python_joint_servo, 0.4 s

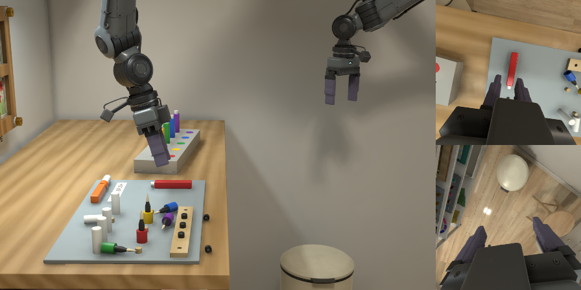R joints -58 12 -4 122 -8 -63 29, 80 -249 139, 0 0 -100, -17 -99 0, 94. L joints 25 66 -88 89 -40 -8 -38, 171 403 76, -23 -18 -96, -63 78 1, 29. Torso joints 696. Base. Camera -761 1309 437, 63 -74 -25, -76 -65 0
right.servo_j([-1.006, 0.210, -0.061, 2.134, -0.141, -1.108, 0.509])
right.gripper.move(0.094)
left.servo_j([0.443, 1.154, -1.535, 1.550, -0.707, -0.132, -0.663])
left.gripper.move(0.029)
torso.move(0.696)
base.move(0.000, 0.000, 0.000)

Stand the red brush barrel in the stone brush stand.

left.servo_j([0.454, 1.090, -1.541, 1.391, -0.777, 0.035, -0.716])
